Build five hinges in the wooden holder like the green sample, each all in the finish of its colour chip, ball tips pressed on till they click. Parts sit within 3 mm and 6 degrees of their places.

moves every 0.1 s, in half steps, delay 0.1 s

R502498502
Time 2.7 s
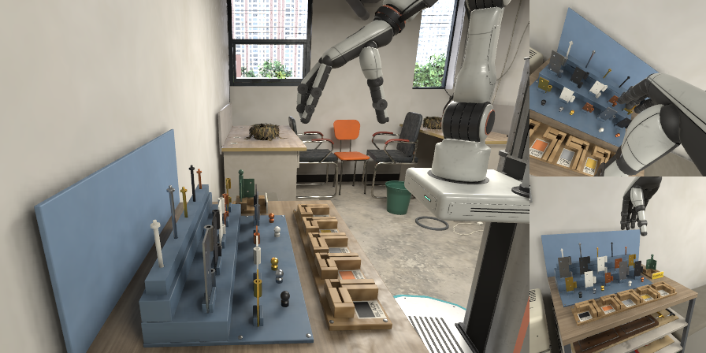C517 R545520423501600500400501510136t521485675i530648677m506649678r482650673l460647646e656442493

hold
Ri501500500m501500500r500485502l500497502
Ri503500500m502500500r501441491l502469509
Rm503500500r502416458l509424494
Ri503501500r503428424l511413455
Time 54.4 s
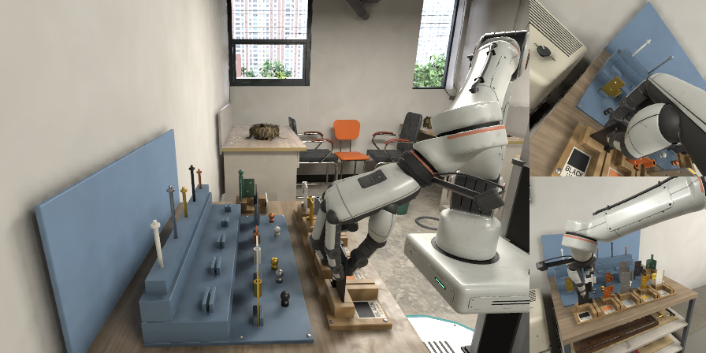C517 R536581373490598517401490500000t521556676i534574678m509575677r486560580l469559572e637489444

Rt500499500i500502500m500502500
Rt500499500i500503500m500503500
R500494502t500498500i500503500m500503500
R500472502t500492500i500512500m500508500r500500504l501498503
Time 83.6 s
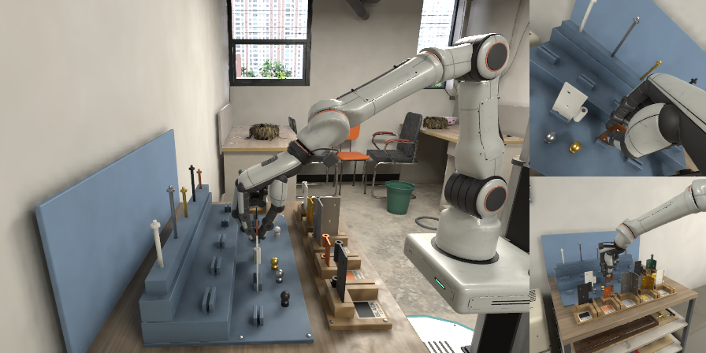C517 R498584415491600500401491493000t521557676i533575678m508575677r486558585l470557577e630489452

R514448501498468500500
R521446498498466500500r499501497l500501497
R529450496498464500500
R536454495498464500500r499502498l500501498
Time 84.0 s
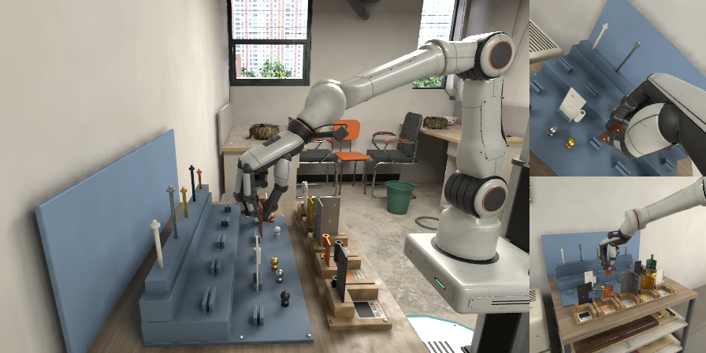C517 R500573415492600498405491471000t521557676i533575678m508575677r486558582l470558574e634488455

R544464493498464500500
R549472492498464498500
R553480491498464498500
R555486491498464498500
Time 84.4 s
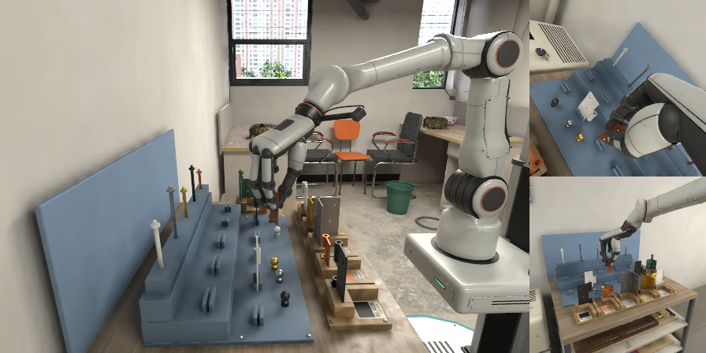C517 R509565413492600495416491446000t521557676i533575678m508575677r485560580l469559572e640487456

R557492490498464498500
R557494490498464498500
R557494490498464498500
R557494490498464498500
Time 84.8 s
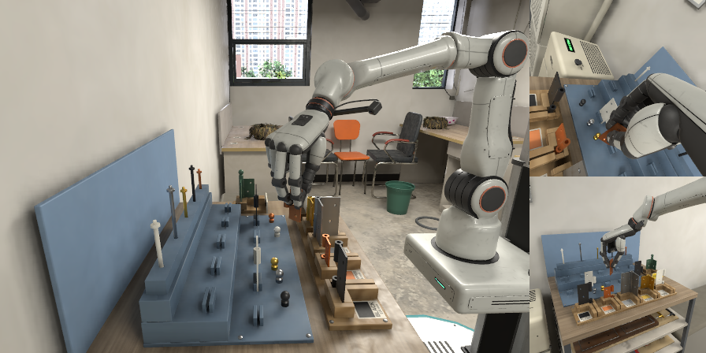C517 R521563411493599493434490426000t521557676i533575678m508575677r485560580l469559572e645487457

R557498490501464496500
R555498491501464496500
R555504491499464496500
R555512491499464496500
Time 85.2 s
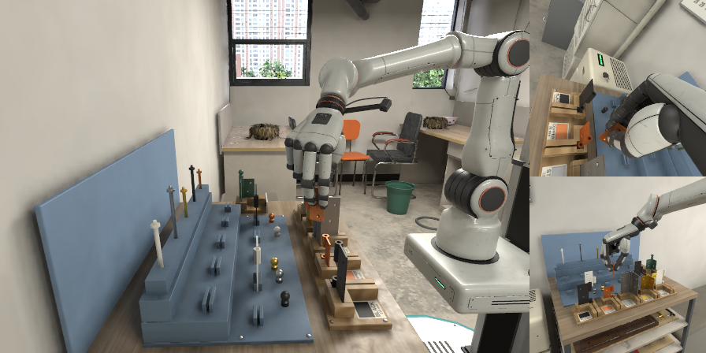C517 R533562409494599492456490411000t521557676i533575678m508575677r485560580l469559572e648487458

R551524493501464496500
R542534493501464496500
R530544494499466496500
R521550496499466496500
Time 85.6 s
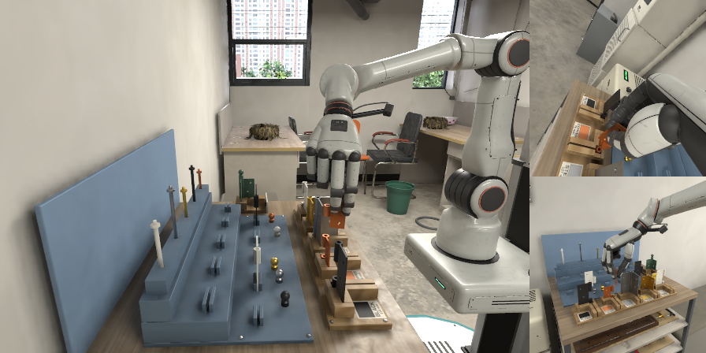C517 R543566407497599491481490402000t521557676i533575678m508575677r485560580l469559572e648487458

R512550501501472496500
R506544501501480496500
R504524501500490498500
hold
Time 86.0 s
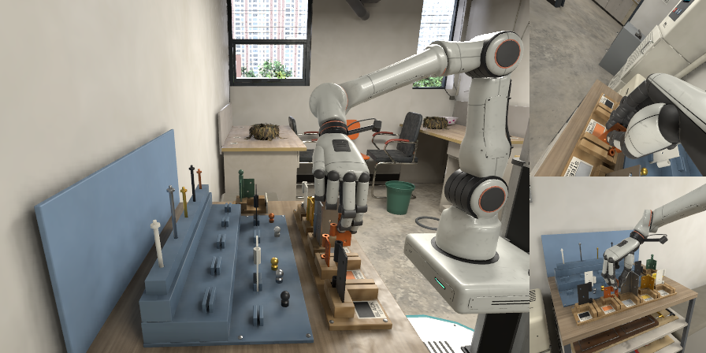C517 R546575406499600490500490400000t521557676i533575678m508575677r485560580l469559572e639487457

R502498502
hold
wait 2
R502500500500498500500
R502506500500496498500
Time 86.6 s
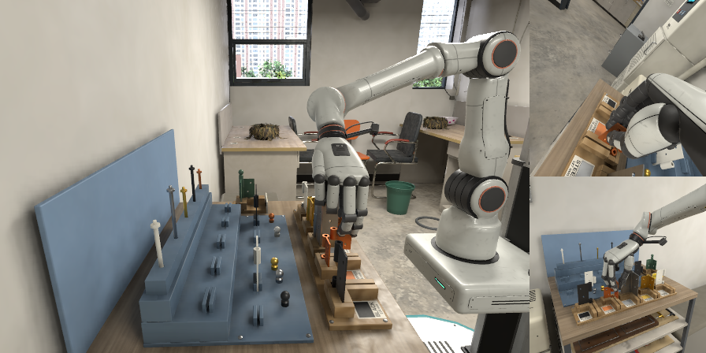C517 R546578406500600490503490400000t521557676i533575678m508575677r485560580l469559572e638487457

R502510500
R502510500500498498500
R502510500500496498500
R502510500
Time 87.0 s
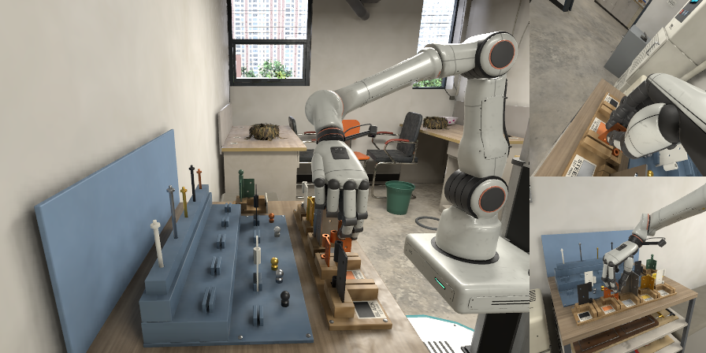C517 R546579406501600491504491401000t521557676i533575678m508575677r485560580l469559572e637488456

R502508502
R502508502
R502510502t501522492m500490496r500501499
R502510500
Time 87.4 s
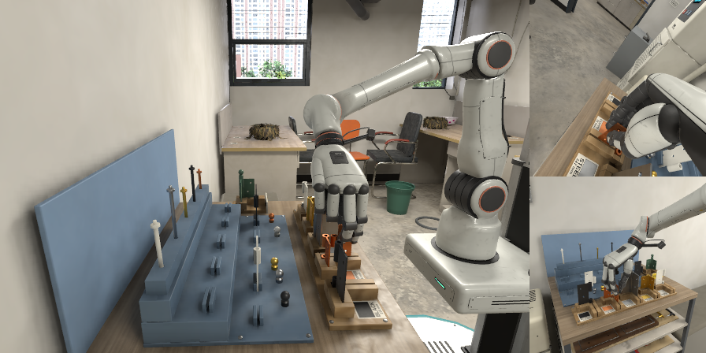C517 R547582406502600491506491401000t521557676i533575678m508575677r485560580l469559572e635488456

R502510500
R502510500
R500510500
R500508500
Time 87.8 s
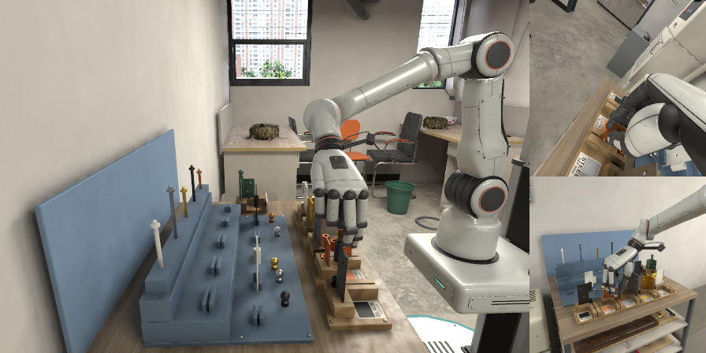C517 R547584406502600491506491401000t521557676i533575678m509575678r486561579l469559572e634488456

R502508502
R502508502
R502510500
R502510500
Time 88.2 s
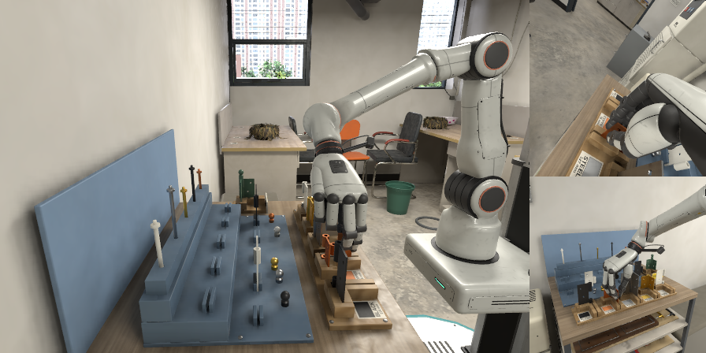C517 R547587406502600491506491401000t521557676i533575678m510575678r486561579l469559572e633488456

R502510500
R502508500
hold
R500498500
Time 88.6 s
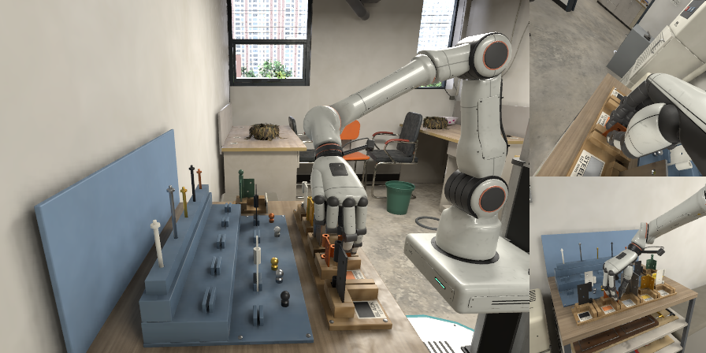C517 R547588406502600491506491401000t521556676i533575678m509575678r486561579l469559572e633488456

hold
hold
hold
Rm498489495
hold
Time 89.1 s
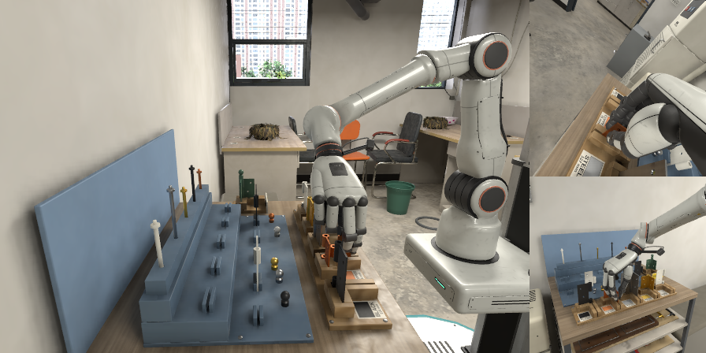C517 R547588406502600491506491401000t521556676i533575678m509575678r486561579l469559572e633488456

hold
R502500502501500504500
R502502502501500506500
R500502502
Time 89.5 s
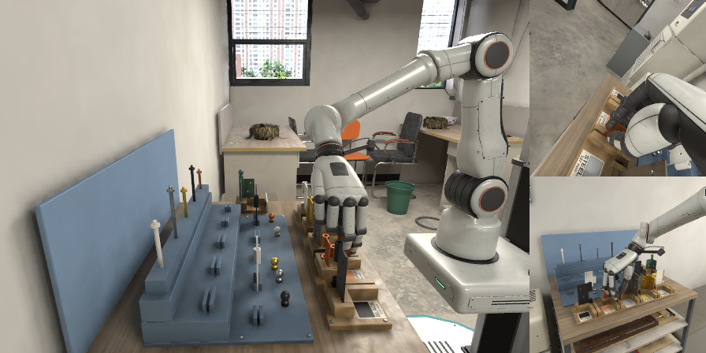C517 R547588406501600491506491401000t521556676i533575678m508575678r486561579l469559572e634488456

R493500503500500502500
R491500502500500502500
R492500500
R490500500
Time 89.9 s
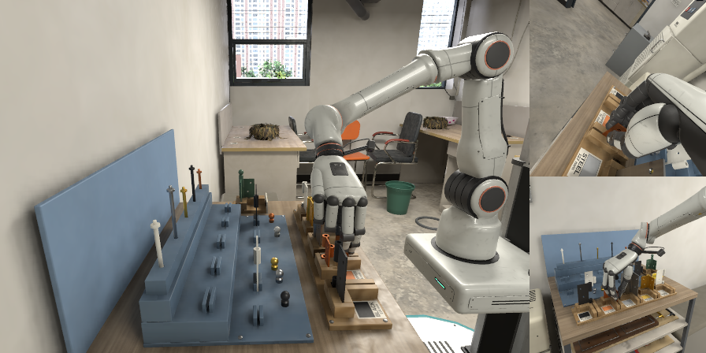C517 R545588406499600491506491401000t521556676i533575678m508575678r486561579l469559572e634488456

R489500502
R491500502
R491500502
R492500500
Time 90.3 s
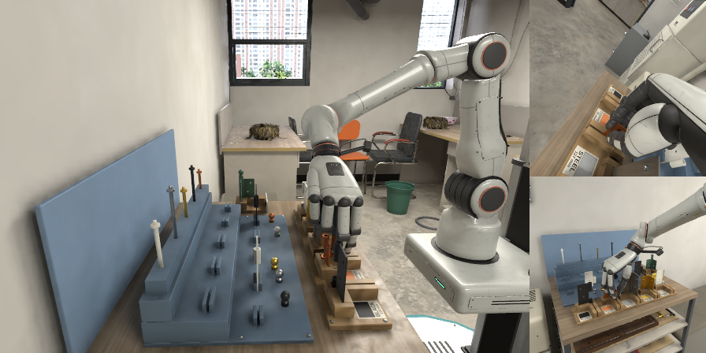C517 R543588406499600491506491401000t521556676i533575678m508575678r486561579l469559572e632488456

R492500500
hold
hold
Rt501521492i498490496m500490494
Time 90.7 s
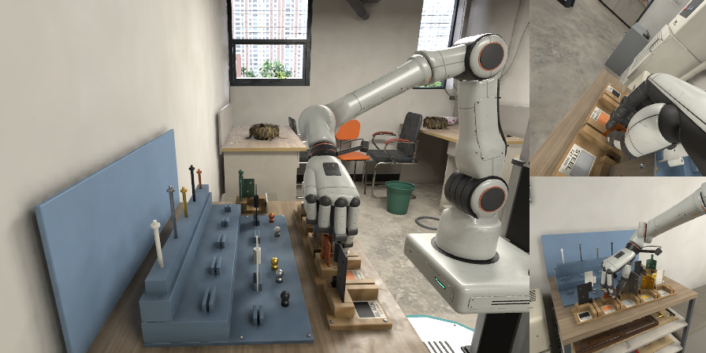C517 R542588406499600491506491401000t521556676i533575678m508575678r486561579l469559572e630489456

Rt500510496i499495498m500495497
Rt500499500i500501500m499500500
R502500500m499501500
Rt500499500i500502500m500502500
Rt500499500i500502500m500502500
R500496500t500497500i500503500m500503500
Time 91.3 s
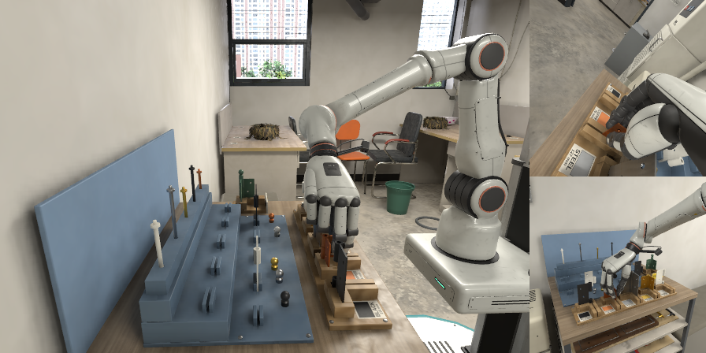C517 R542588406499600491506491401001t521554676i533577678m508576678r486561579l469559572e631489456

R500472500t500490500i500509500m500510500r500497504l500499502
R502448500t500492500r500497509l501497507
R502432502500506500500t500495500m501507500r500498507l501498505
R498432502500516500500i501502500r500499504l501498508
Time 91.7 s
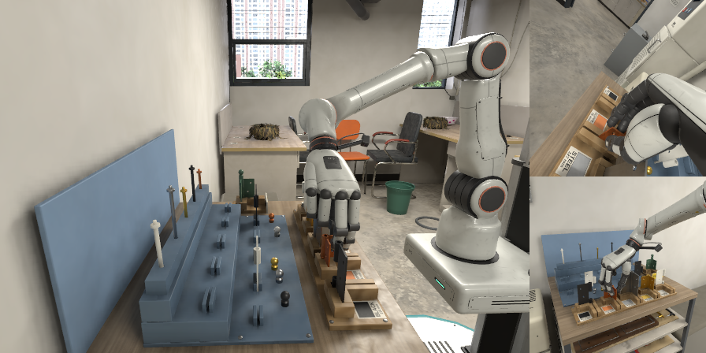C517 R542583406499600491506491401017t521547676i533584678m508585678r486558583l469558574e633488456

R489444495500526500500r500500503
R479464491500532500500l501499506
R470484489498536500500r500500503l501500503
R466490486498538502500r500500503
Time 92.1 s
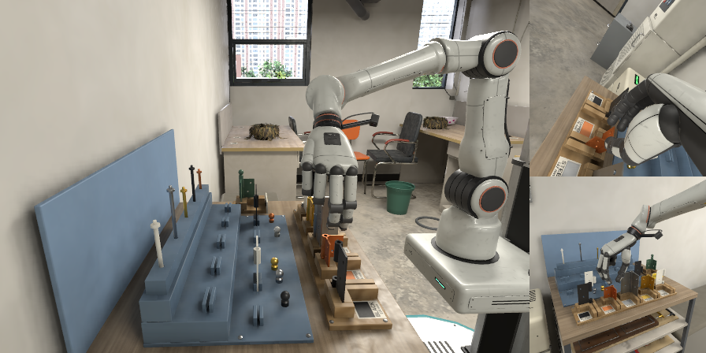C517 R539571405498600492489492401020t521546676i534586678m509587678r486557589l469556582e639487457

R464496486500536502500r500500503l500500501
R464496486500536502500r500500503
R464496488500536502500
R464496488499536504500
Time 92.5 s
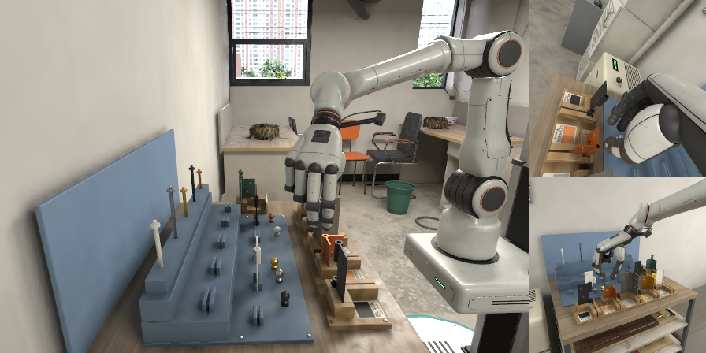C517 R531570402497600492462492408020t521546676i534586678m509587678r486557593l469555584e641487456

R462498486499536504500
R464498486500536502500
R464496486500536502500
R464496486499538504500
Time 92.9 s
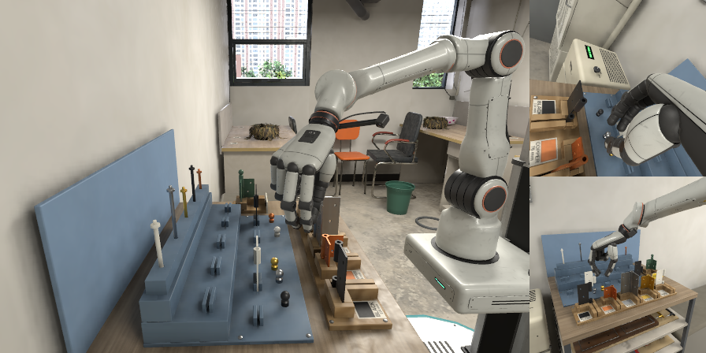C517 R523570399496600494439492421020t521546676i534586678m509587678r486557594l469555585e641487456

R464498486499536504500
R462496486499536504500
R462496486502536502500
R465496484502536502500
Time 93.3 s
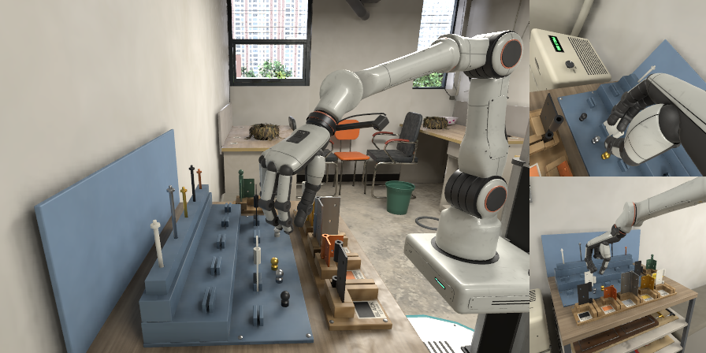C517 R514569395494600495419492442020t521546676i534586678m509587678r486557594l469555585e639488455

R463496484500536502500
R463496484499536504500
R462498486502536502500
R464500486502536502500
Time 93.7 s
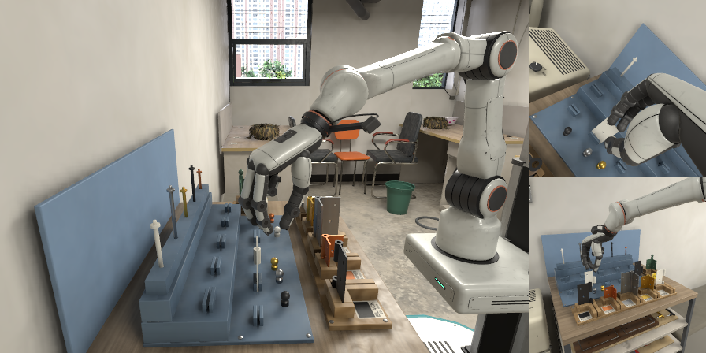C517 R506569392493600496406492466020t521546676i534586678m509587678r486557594l469555585e634488451

R468510489502536502500
R475524491502534502500
R487546495502524502500
R496564499502510502500
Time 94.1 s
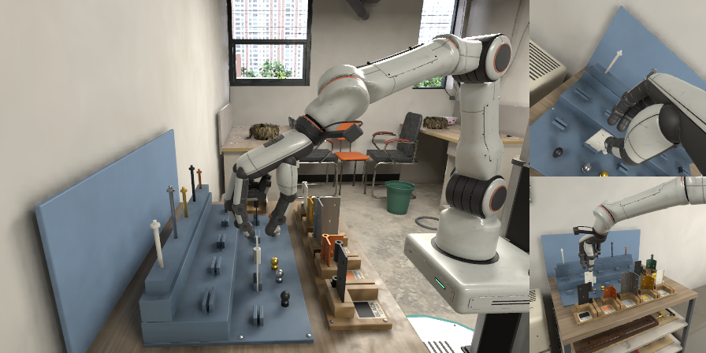C517 R499571389492600499401492492020t521546676i534586678m509587678r486557594l469555585e627490446

R502564502
R502548500500500500500
R502524500
hold
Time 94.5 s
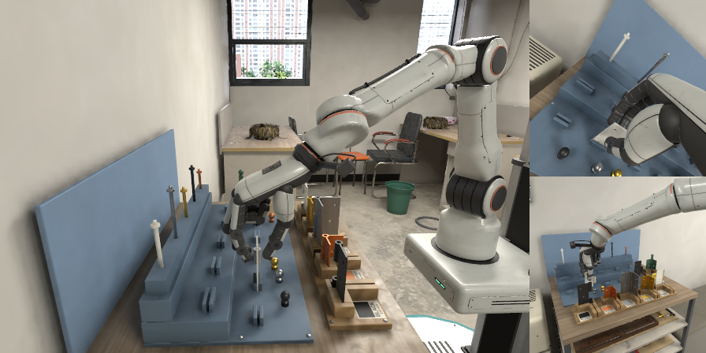C517 R498583389492600500400492496020t521546676i534586678m509587678r486557594l469555585e623492444

R503498503500500502500
hold
R502498502
hold
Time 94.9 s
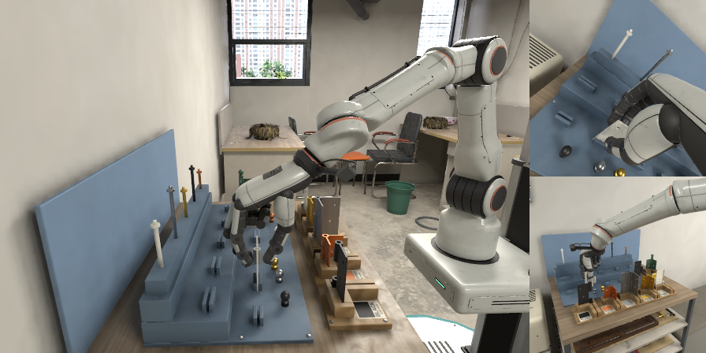C517 R499585389491600499400491496020t521546676i534586678m509587678r486557594l469555585e623492444

hold
R501498504
hold
hold
R502496502
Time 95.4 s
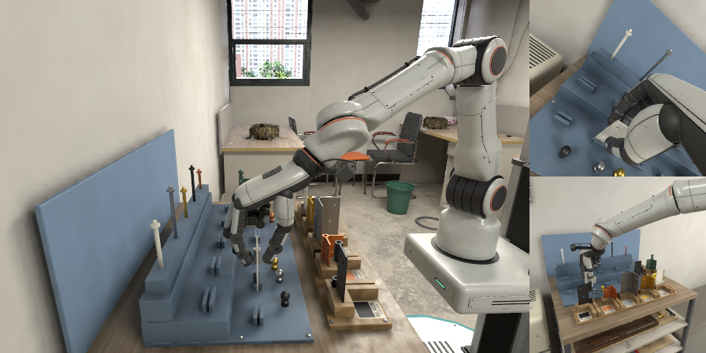C517 R498585389491600500400491496020t521546676i534586678m509587678r486557594l469555585e623492444

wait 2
Rt500505500i500495500m500494499
hold
Ri500495500
Rt500504500i500495500m500496500
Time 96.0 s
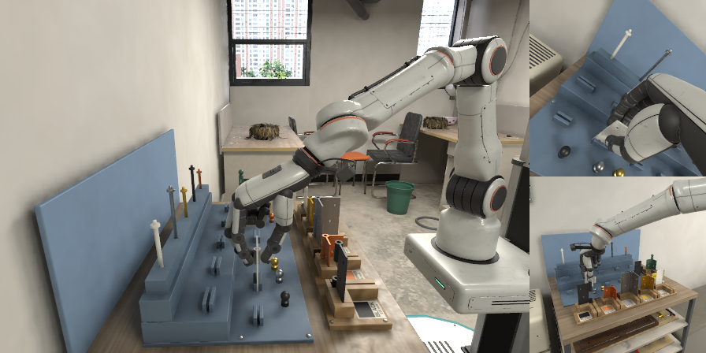C517 R498584389491600500400491497011t521550676i534582678m509582677r486557594l469555585e623492444

Rt500504500i500495500m500496500
Rt500504500i500495500m500496500
Rt500504500i500495500m500496500
Rt500504500i500496500m500496500
